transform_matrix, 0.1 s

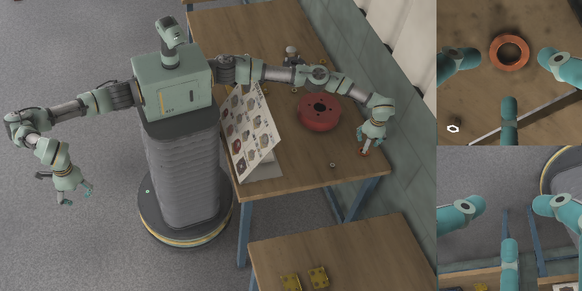R 379 -450 272, 0 0 -100, -64 77 0, 50, tips 0 -33 147, 29 16 147, -29 17 147. L 412 735 58, 0 0 -100, 31 95 0, 59, tips 0 38 147, 32 -19 147, -33 -19 146. Base. Camera 1241 -252 1518, -57 21 -80, 34 94 0
right matrix: -0.766 -0.643 0.001 0.379 -0.643 0.766 -0.003 -0.450 0.001 -0.003 -1.000 0.272; gripper: 0.050; thumb: 0.000 -0.033 0.147; index: 0.029 0.016 0.147; middle: -0.029 0.017 0.147
left matrix: -0.952 0.306 -0.001 0.412 0.306 0.952 0.000 0.735 0.001 0.000 -1.000 0.058; gripper: 0.059; thumb: 0.000 0.038 0.147; index: 0.032 -0.019 0.147; middle: -0.033 -0.019 0.146
base: 0.000 0.000 0.000

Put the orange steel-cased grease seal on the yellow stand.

right matrix: -0.766 -0.643 0.003 0.379 -0.643 0.766 -0.003 -0.449 0.000 -0.004 -1.000 0.272; index: 0.028 0.017 0.147; middle: -0.028 0.017 0.147
left matrix: -0.952 0.306 0.000 0.413 0.306 0.952 0.001 0.736 0.000 0.001 -1.000 0.022; gripper: 0.060; index: 0.033 -0.019 0.147; middle: -0.033 -0.019 0.147
